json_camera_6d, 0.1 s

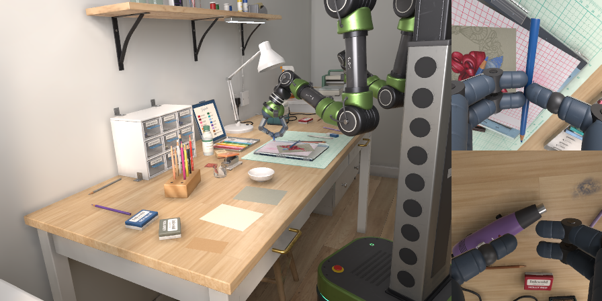R 647 -267 1884, 6 96 28, -51 27 -82, 17, tips 0 -18 130, 12 17 131, -12 16 131. L 199 -54 1485, 7 96 28, -100 4 9, 0, tips 0 8 128, 12 -8 131, -12 -8 130. Base. Camera 1188, -6 -96 -28
{"right": {"position": [0.647, -0.267, 1.884], "rotation": [0.860, 0.094, -0.502, -0.507, 0.273, -0.817], "gripper": 0.017, "thumb": [0.000, -0.018, 0.130], "index": [0.012, 0.017, 0.131], "middle": [-0.012, 0.016, 0.131]}, "left": {"position": [0.199, -0.054, 1.485], "rotation": [-0.072, 0.284, -0.956, -0.995, 0.044, 0.088], "gripper": 0.000, "thumb": [0.000, 0.008, 0.128], "index": [0.012, -0.008, 0.131], "middle": [-0.012, -0.008, 0.130]}, "base": [0.000, 0.000, 0.000]}

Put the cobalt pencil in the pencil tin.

{"right": {"position": [0.647, -0.267, 1.884], "rotation": [0.860, 0.094, -0.502, -0.507, 0.274, -0.817], "gripper": 0.017, "thumb": [0.000, -0.018, 0.130], "index": [0.012, 0.017, 0.131], "middle": [-0.012, 0.017, 0.131]}, "left": {"position": [0.138, -0.053, 1.542], "rotation": [0.118, 0.258, -0.959, -0.991, 0.086, -0.099], "gripper": 0.000, "thumb": [0.000, -0.005, 0.120], "index": [0.012, 0.004, 0.124], "middle": [-0.012, 0.004, 0.122]}, "base": [0.000, 0.000, 0.000]}
